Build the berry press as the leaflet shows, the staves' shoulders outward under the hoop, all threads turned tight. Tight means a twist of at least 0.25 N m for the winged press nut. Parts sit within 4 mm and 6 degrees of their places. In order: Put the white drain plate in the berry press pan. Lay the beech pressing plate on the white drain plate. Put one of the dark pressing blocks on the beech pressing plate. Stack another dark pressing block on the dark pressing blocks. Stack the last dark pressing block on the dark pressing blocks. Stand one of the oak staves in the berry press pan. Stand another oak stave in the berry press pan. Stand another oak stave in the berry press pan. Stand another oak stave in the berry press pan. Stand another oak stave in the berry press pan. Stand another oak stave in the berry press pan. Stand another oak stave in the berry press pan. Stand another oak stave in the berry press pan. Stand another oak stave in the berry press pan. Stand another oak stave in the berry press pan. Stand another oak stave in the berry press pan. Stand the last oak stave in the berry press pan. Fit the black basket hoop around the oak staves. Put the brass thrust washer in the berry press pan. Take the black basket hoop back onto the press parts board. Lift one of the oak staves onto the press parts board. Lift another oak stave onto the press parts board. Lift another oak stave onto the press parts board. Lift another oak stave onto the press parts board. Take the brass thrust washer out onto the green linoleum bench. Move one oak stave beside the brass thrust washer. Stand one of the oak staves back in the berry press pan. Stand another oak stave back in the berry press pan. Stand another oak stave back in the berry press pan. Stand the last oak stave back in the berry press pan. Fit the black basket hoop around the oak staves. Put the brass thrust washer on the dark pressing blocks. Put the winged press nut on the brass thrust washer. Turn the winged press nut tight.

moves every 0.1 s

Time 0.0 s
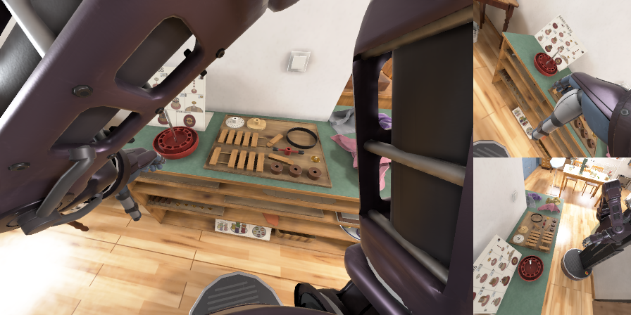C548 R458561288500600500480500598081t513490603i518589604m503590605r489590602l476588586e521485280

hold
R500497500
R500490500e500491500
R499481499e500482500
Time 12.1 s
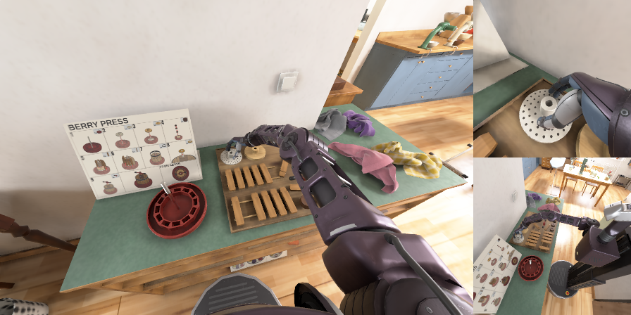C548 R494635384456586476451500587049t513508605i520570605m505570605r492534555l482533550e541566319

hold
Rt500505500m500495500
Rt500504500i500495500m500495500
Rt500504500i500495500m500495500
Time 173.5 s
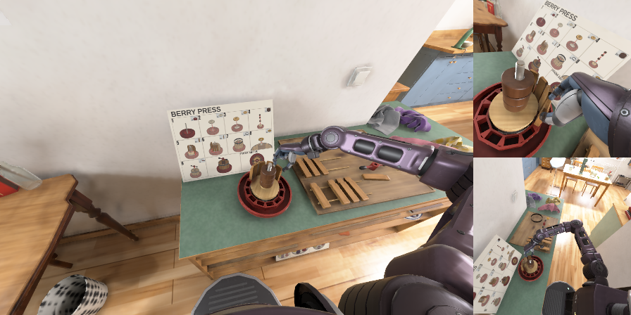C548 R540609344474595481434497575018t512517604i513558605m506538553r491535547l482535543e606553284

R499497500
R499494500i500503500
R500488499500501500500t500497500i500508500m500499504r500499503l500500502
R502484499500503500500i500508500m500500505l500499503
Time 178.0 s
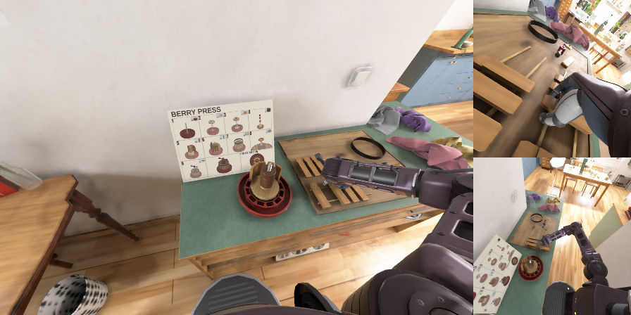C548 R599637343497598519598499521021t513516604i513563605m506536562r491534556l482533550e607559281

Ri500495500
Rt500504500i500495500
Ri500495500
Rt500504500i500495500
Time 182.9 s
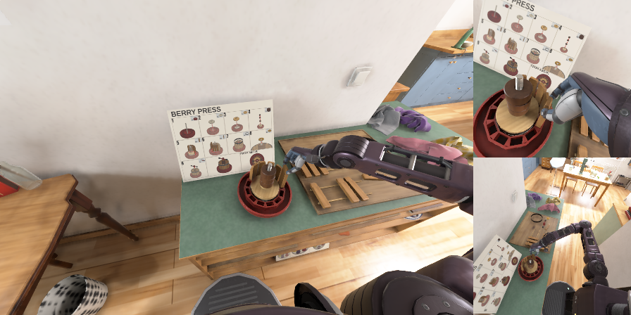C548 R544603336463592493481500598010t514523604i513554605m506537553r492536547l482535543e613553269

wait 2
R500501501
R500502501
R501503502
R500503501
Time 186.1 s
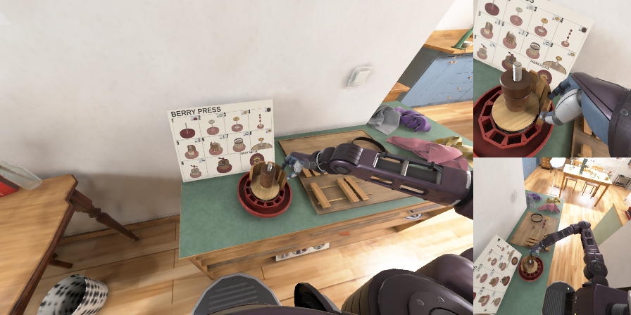C548 R544609336463593493481499598018t513517605i513559606m506537553r492536547l482535543e612554270

hold
R499497500
R499492500
R499485499t500497500i500504500m500499503r500498502l500500502
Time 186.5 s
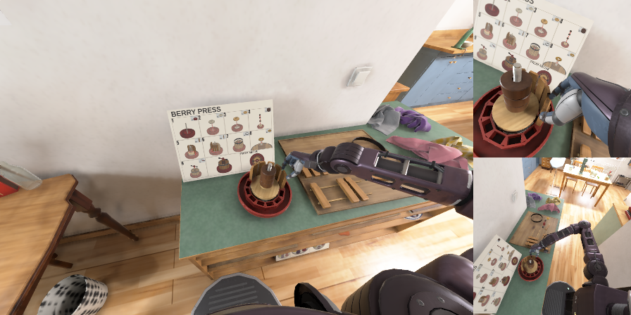C548 R544608336463592493481499598019t513517605i513560606m506537553r492536547l482535543e612554270

R499480499m500500505r500499503l500499503
R499479500t500498500m500500505r500498506l501498505
R499482500m499500505
R499487500m499500504r500500503l500500503
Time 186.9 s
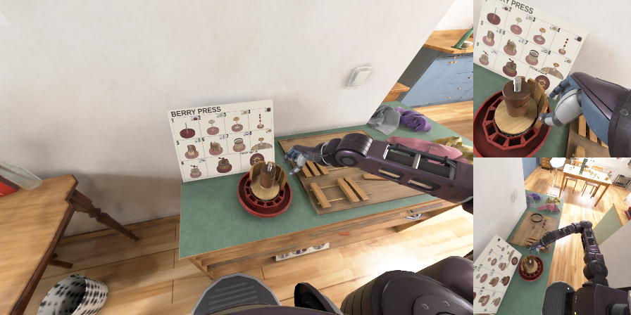C548 R544601336463593494481499598023t513515605i513563606m506537559r492534553l482533548e613553269

Rm500500503r500500502l500500501
Rm500500502r500500502l500500502
hold
hold
B500497500
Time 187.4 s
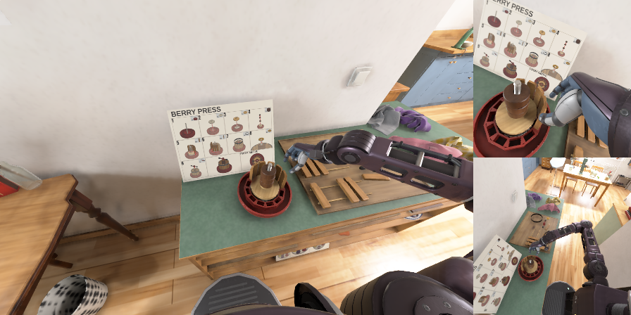C548 R544599336463593493481499598023t513515605i513564606m505537562r492534555l482533550e613552268

B500487500
B501473500
B502460500
R504501501 B502453500
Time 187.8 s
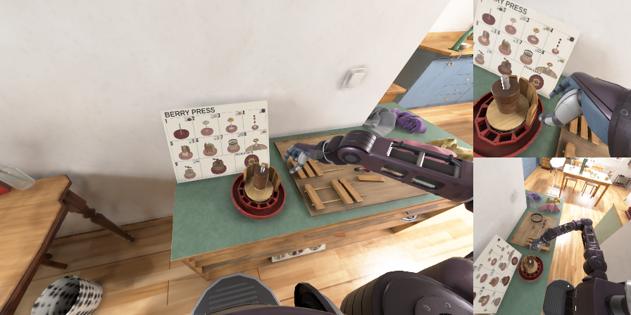C548 R545599336463593494481499598023t513515605i513564606m505537562r492534555l482533550e614552269

B501452500
B501456500
B501464500
B501475500
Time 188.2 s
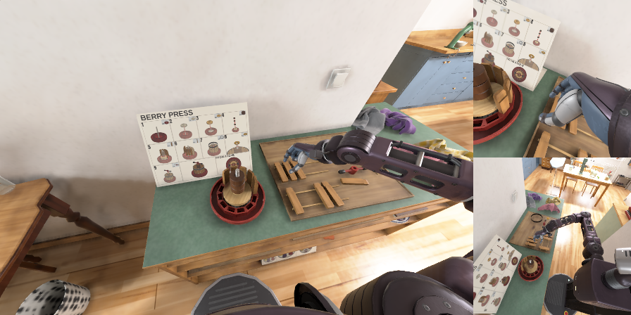C548 R544599336462592493481499598023t513515605i513564606m505537562r492534555l482533550e612552269

hold
hold
hold
hold
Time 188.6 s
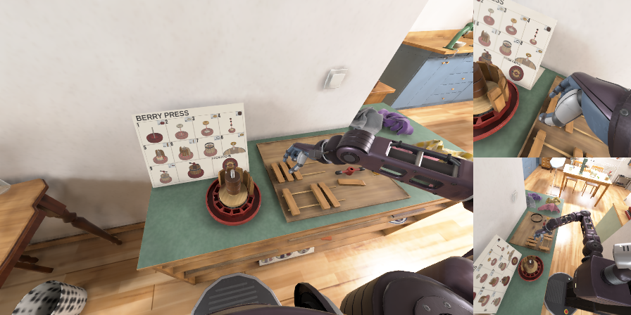C548 R544599336463593493481499598023t513515605i513564606m505537562r492534555l482533550e613552269

hold
hold
hold
hold
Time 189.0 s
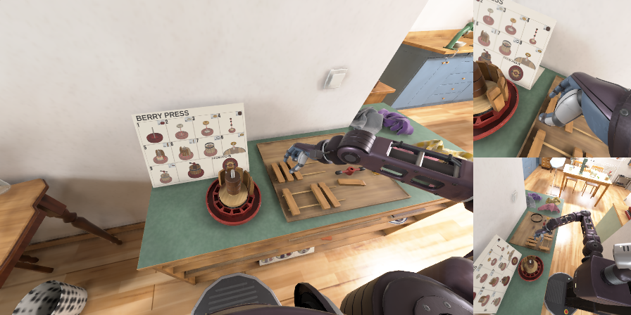C548 R544599336463592493481499598023t513515605i513564606m505537562r492534555l482533550e613552268

R498502503500496498500
R498505506501491497500
R498510512502483494500
R497514517503476492500
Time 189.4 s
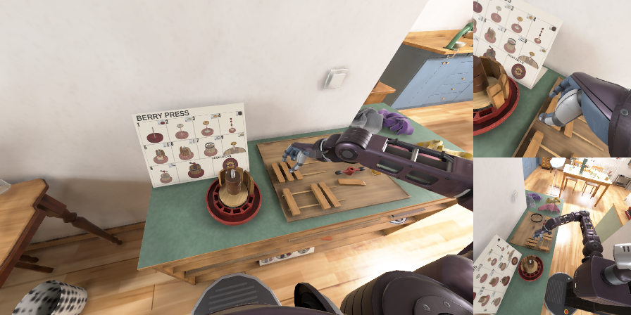C548 R544601338467594491470499596023t513515605i513564606m505537562r492534555l482533550e612553272

R496518522505469490500
R495521525507464489500
R495522526509461489500
R496522526511460489500
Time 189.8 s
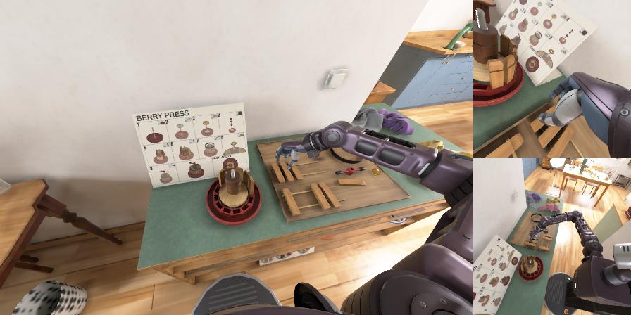C548 R543609347485598487432499573023t513515605i513564606m505537562r492534555l482533550e605556284

R496523525512460491500
R497523524513461493500
R497523524514461495500
R497522524515461496500e471515528
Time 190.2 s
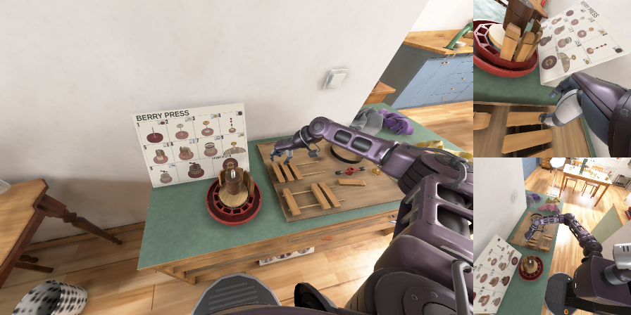C548 R543618357498600499404499529023t513515605i513564606m505537562r492534555l482533550e596562295

R498521521514464497500
R499517518512470499500
R499513513509477500500
R499508509506485500500
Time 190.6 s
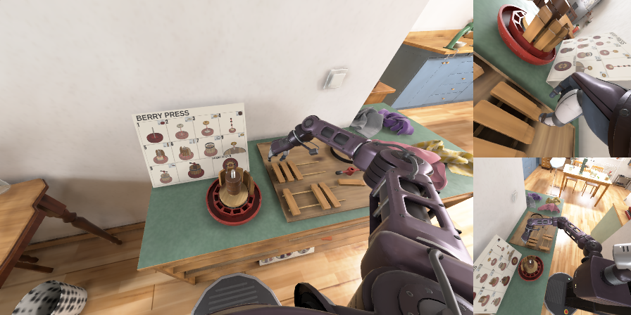C548 R542625365496599514401498487023t513515605i513564606m505537562r492534555l482533550e585568303

R499504504503492499500
hold
hold
R500499499501500500500
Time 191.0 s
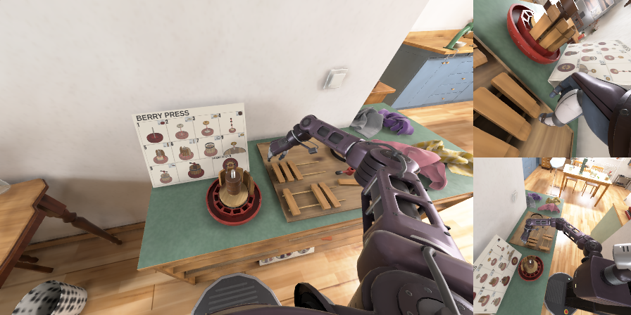C548 R542626366496599516402499480023t513515605i513564606m505537562r492534555l482533550e583569305

hold
hold
hold
R498504502
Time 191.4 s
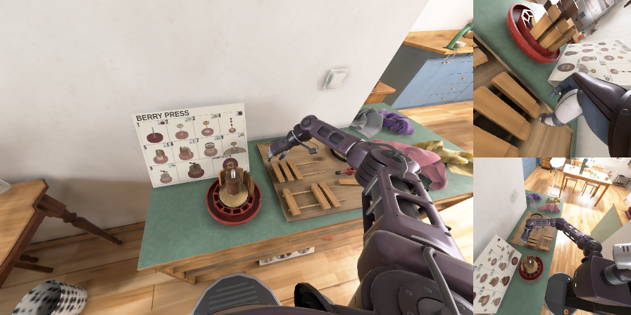C548 R542627367496598517402499480023t513515605i513564606m505537562r492534555l482533550e583569305

R498510505
R498518508
R498521508
R499520503
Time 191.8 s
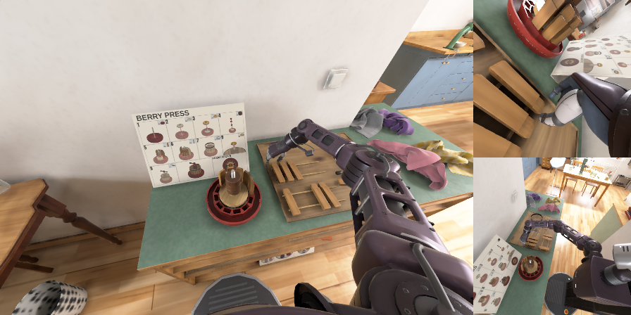C548 R542632369495598517402499480023t513515605i513564606m505537562r492534555l482533550e578572307

R500515497
R501508493
R501504491
R501501492
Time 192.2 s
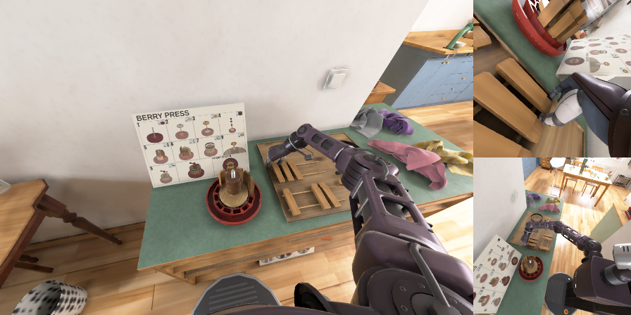C548 R542637368496598517402499480023t513515605i512564606m505537562r492534555l482533550e578574306

R500501493
Ri500500499
hold
hold
hold
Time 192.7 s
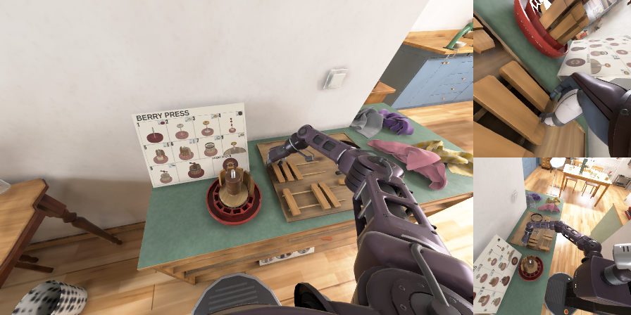C548 R542637367496598517402499480023t513515605i512564605m505537562r492534555l482533550e580574305

R500501499i501499500
Rt500506500i501496501
hold
hold
Rt500505500i501494500
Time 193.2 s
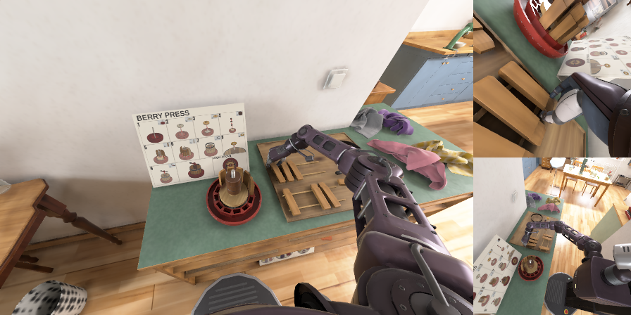C548 R542637367495598517402499480018t513520605i512563606m505537562r492534555l482533550e580574305

Rt500505500i501493500
Rt500505500
Rt500505499i501491499
Rt500505500i501490499
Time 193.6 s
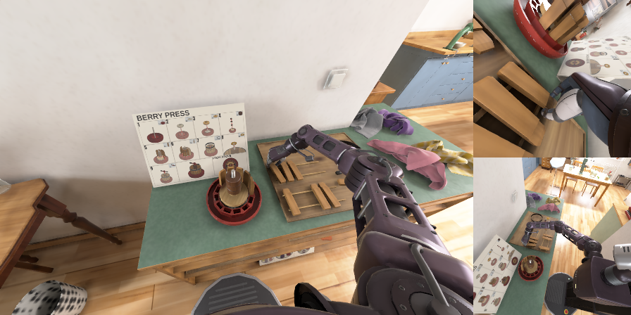C548 R542637367495598517402499480012t513525605i512561606m505537562r492534555l482533550e580574305

Rt500503499i501493499
Ri500495499m500500498r500500499l500500499
Rr500500498l500500498
R499497498m500500498
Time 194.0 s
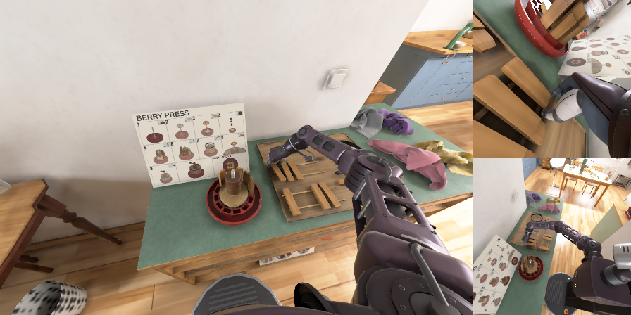C548 R542637367496598517402499480012t513524605i513559606m505537561r492534555l482533550e580574305

R499493498r500500498
R500487497
R500480495e511488497
R501474491e516483495
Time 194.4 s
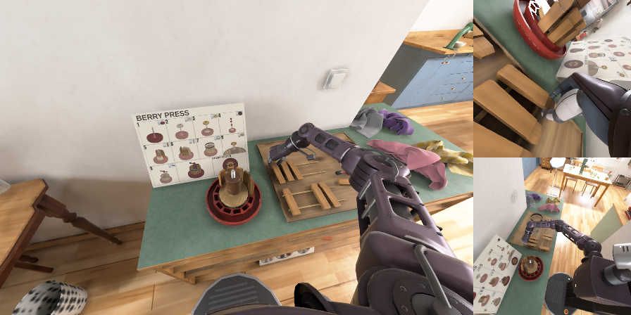C548 R543634366496598517402499480012t513523605i512559606m505537560r492534553l482533548e582572304

R501469488499499500500
R502466484
R502464482499500500500
R503462482499500499500
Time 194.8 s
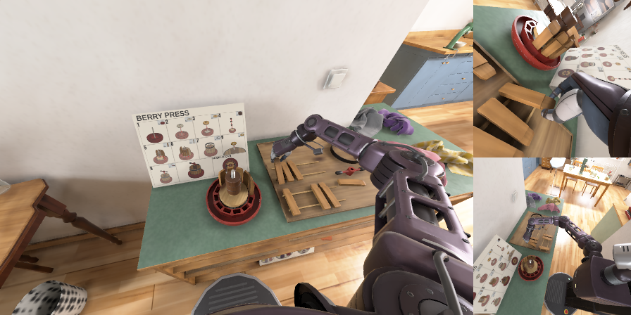C548 R543623361496599516402499479012t513523605i512559606m505537560r492534553l482533548e590565300

R503461483498500499500
R502463484
R501468486498500500500
R500476490
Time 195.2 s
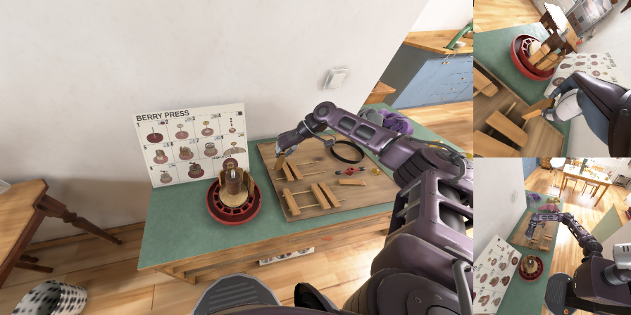C548 R545607355497599515402500480012t513523605i512559606m505537560r492534553l482533548e596559296

R500484494
R499492497499500500500
hold
hold
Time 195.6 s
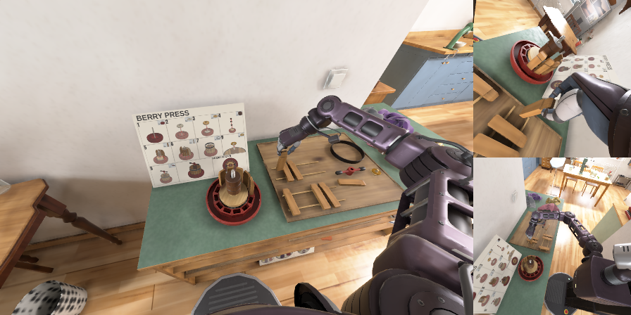C548 R545603353497599514402500480011t513524605i512558606m505537560r492534553l482533548e597558295

hold
R497492498500501500500t501506499i501496499m500500498l501501499
R495482497500503500500t501507499i501495499r500501499l501501498
R491467496500505500500t501507498m500500498r500501498e503487498
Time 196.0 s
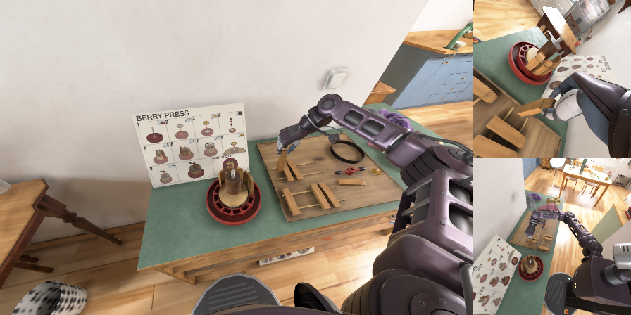C548 R544600353497599513402500481009t513525605i513557606m505537558r492534552l482534547e597557295

R486456495500508500500e502481500
R481444493500510500500i500495499m500500499l500500499
R477440491500513500500t500505499m500500499
R469445488500518500500
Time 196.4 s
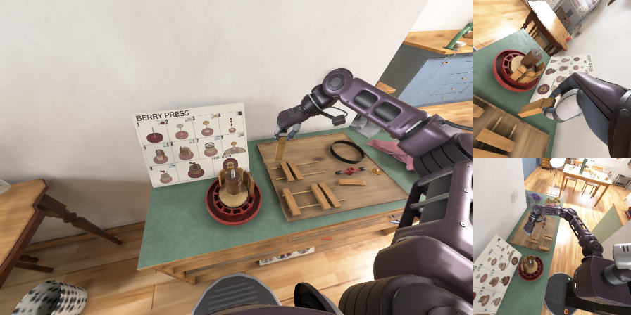C548 R538581351499599514400500494008t513527604i513557606m505537557r492535551l482534546e597549295

R460457485500523500500t500505499i501493499m500500499r500500499
R448472481500530501500t501507498i501492498m500500499l500500499
R440484478500535501500t501508498i501491498m500500498r500501498
R434494475500539501500t501509497l500501498e474479521
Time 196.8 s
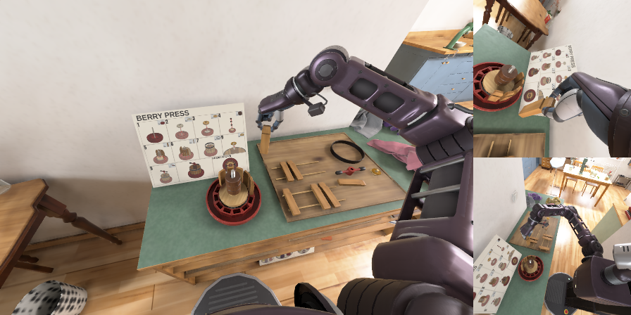C548 R520568344505599513405500531006t513527604i513556605m505537556r492535549l482534545e594543298

R431498474500541501500t501510497i502490498m500500498r499501498e459468528
R430504474501542501500t501511496i502490497m500501498e444456530
R430509475501541501500i501488497e427444526
R434517476501540501500t500511497r500500499l500500499e412441518
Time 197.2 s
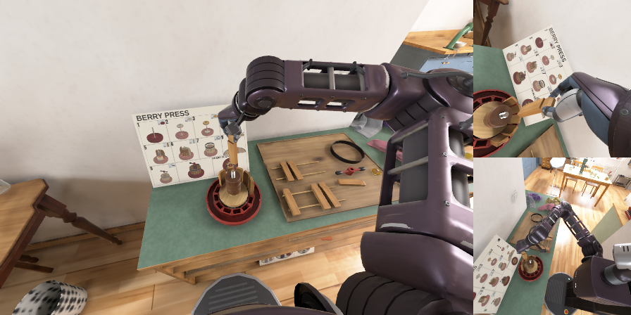C548 R495570334511599510434500575006t514528604i513556605m505538553r491536548l482535543e573527309

R438524477501539501500e401446507
R445532479501538501500e397459498
R455536483501536500500e401474489
R475538490501535500500e420485484
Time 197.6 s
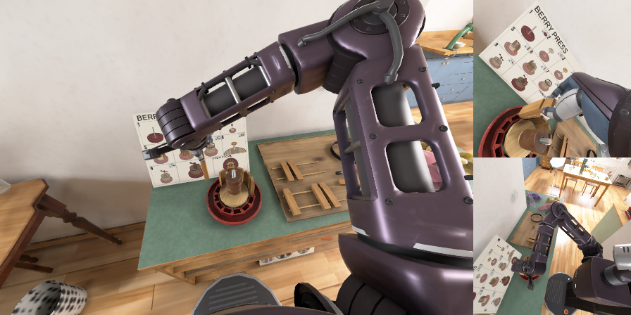C548 R474581326515599504478499598007t513527604i512556606m505538553r491536547l482535543e536511309

R496538497502535500500e442497487
R516535504501531500500e469505495
R527532508501526500500e488510504
R526528509500518500500e498512507
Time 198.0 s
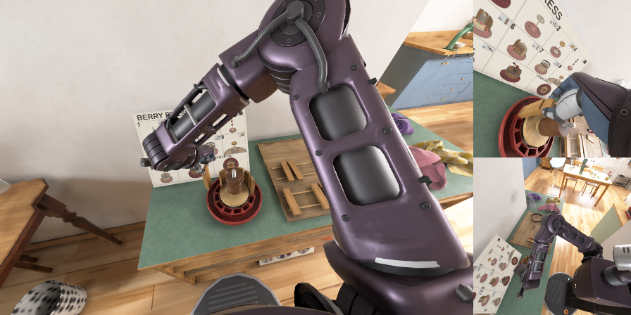C548 R477595327516599499520497598008t513527605i512557606m505538553r491536547l482535543e520511306

R519523507500512500500t501510497i502489497
R509515504t501511496i502488496
R503509502t501508498i502492498
R501504500t501507498i501495499m500500501r500500501l500500501
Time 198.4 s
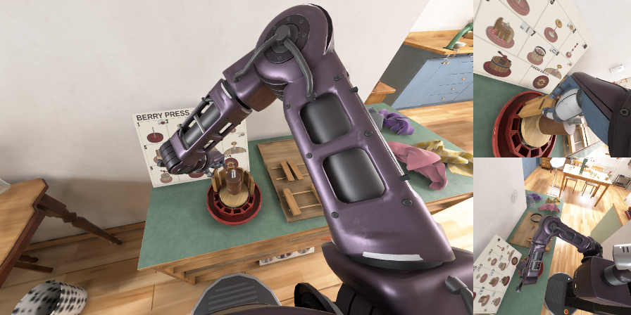C548 R482602329516599498530498595008t513526604i513556605m505538553r491536547l482535543e520515308

Rt500507498m500500502r500500502
Rl501499502
Rm500499502
hold
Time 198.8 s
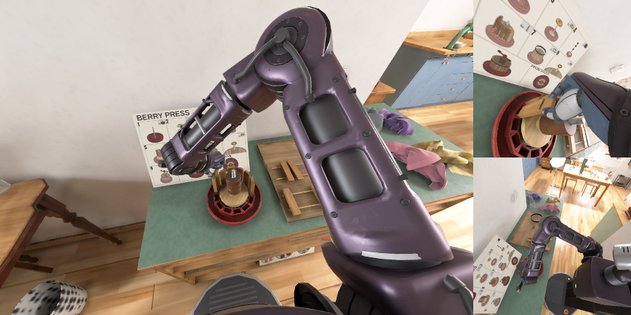C548 R482602330516599498530497595008t513526604i513558606m505537555r491536549l482534544e520515309

R499500500501501500500
R499501501
R499502502
R500502502501501499500
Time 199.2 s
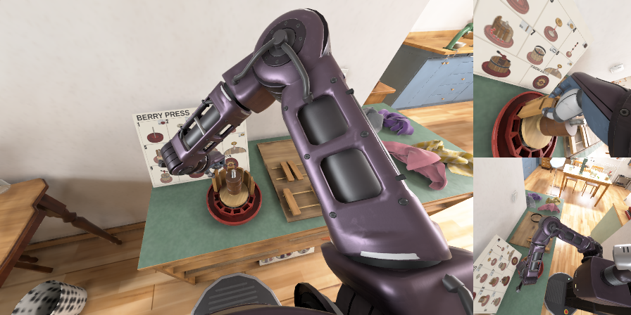C548 R482603330516599498531497595008t513526604i513558606m505537556r492536549l482534545e520516309

R500503502
R499504500e501506504
R499505499e502508505
R500505499
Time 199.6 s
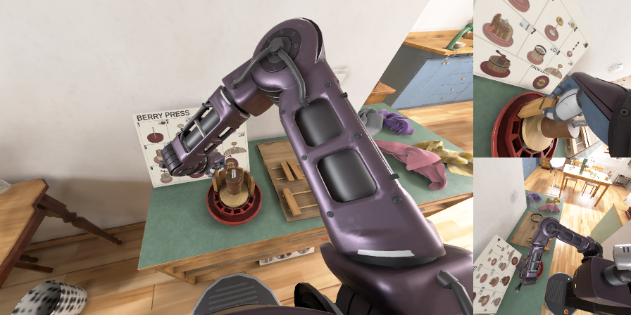C548 R482605331516599499532496595008t513526604i513558606m505537556r492536549l482534545e519518310

R500505499t501506499r500499501
R500505499501500500500
R499505498
R500506497502500501500e500507503
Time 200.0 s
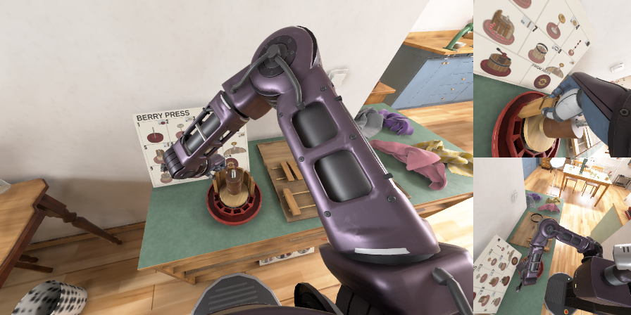C548 R482607331516599500532495595008t513526605i513558606m505537556r492535550l482534545e519520311

R500506497e501508504
R500506498e500507503
R499504499501500500500e498504501
Re499503501
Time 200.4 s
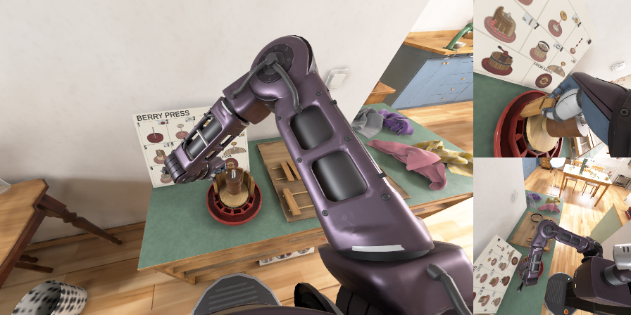C548 R482609330515599501532494595009t513525605i513558606m505537556r492535550l482534545e519522312

hold
hold
hold
hold
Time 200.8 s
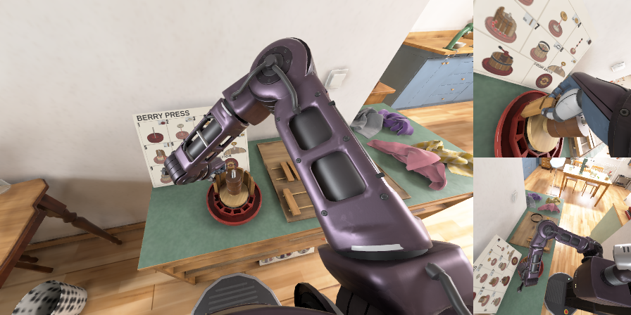C548 R482609330515599501532494595010t513525605i513559606m505537556r492535550l482534545e519523312

hold
R500499499
R501499499
hold
R500500499
hold
Rt502508498
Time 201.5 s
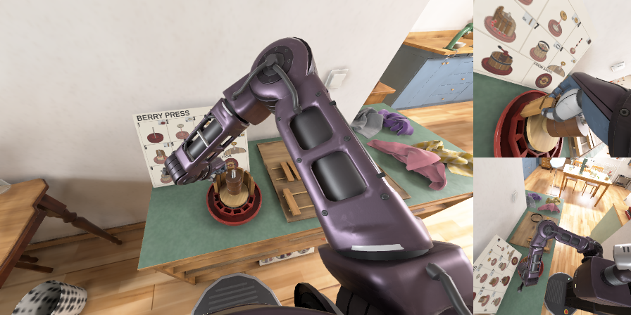C548 R483609330515599501532494595010t513525605i513559606m505537556r492535550l482534545e519523312

Rt501506499i500494499
Rt500502500i500498500
Rt499499500i500501500
Rt500497500i501503500
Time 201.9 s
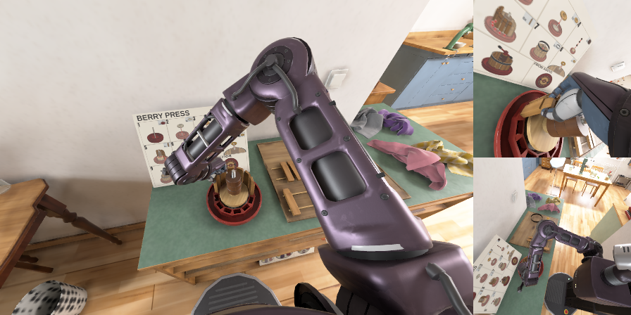C548 R483609330515599501532494595012t513524605i512560606m505537556r492535550l482534545e519523312

Rt500495500i500505500
Rt500493499i500504499m500500503r500500502l500500501
Rt500496499i500501499m500500505r500499504l500500503
Rm500500505
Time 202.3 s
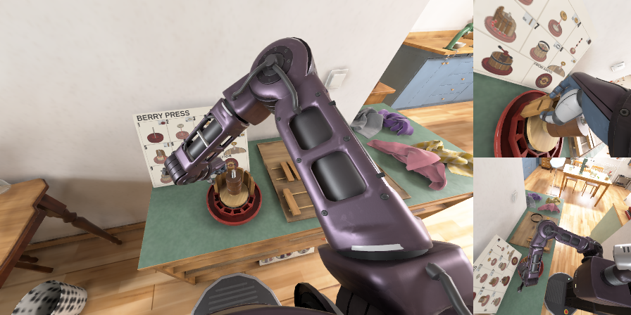C548 R483609330515599502532494595019t513518605i513563605m505536558r492534552l482534546e519523312

R500499499l500500502
R500495499i500499500m500500502r500500502l500500501
R500490499t500497500i500503500l500500501
R501480500500499500500i500501500l500500501e501478490
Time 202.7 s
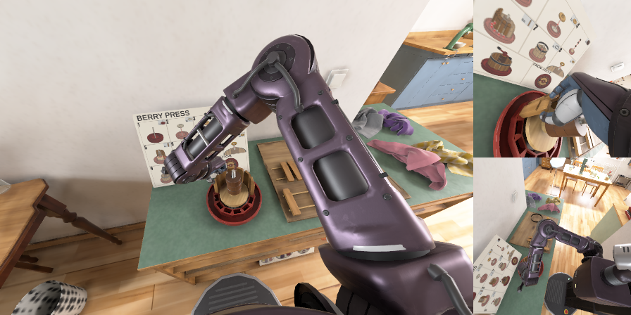C548 R483608330515599502532494595020t513517604i513563605m505536562r492534555l482534548e520522312

R503471501500497500500e505469486
R509465504500491500500e519467487
R516465507499485501500e539473493
R527471514499475502500e561482498
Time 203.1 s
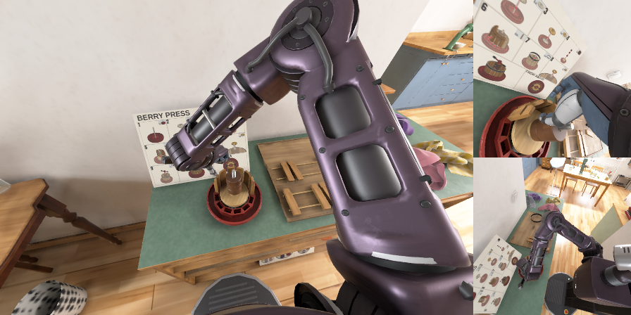C548 R486596332515599503522494597023t513515604i513564605m505536562r492534555l482534549e527510308

R535480518499468503500e578493499
R541490520499462503500e597515501
R544496519498459503500e608536496
R547500514498458502500e609551486
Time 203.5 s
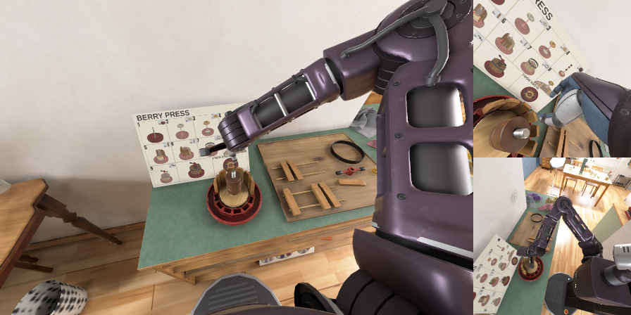C548 R498590339510599506481496598023t513515604i513564605m505536562r492534555l482534549e561514308

R548503508498458502500e599555473
R547509500498459502500e578549466
R545515494498461501500
R542524490498463501500
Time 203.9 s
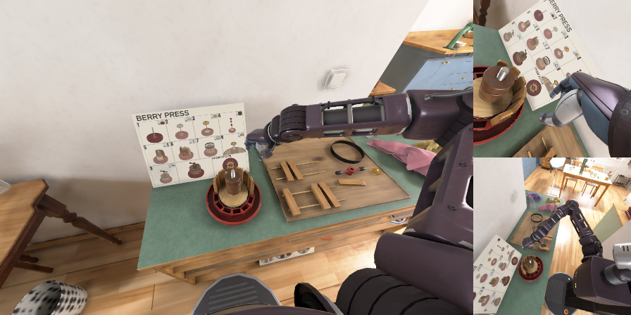C548 R516593341503600506433498574023t513515604i513564605m505536562r492534555l482534549e592531296

R539531490498465501500e533534473
R539538490498465501500e526543478
R541543489498464500500e519546483
R542546488498463500500e511536489
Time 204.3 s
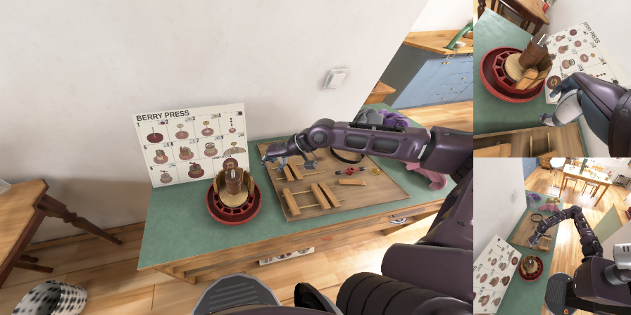C548 R532605338500600504407498536023t513515604i513564605m505536562r492534555l482534549e603546288

R541546488498464499500e503526495
R536541489498467499500
R527531491499474499500
R517521494499482499500
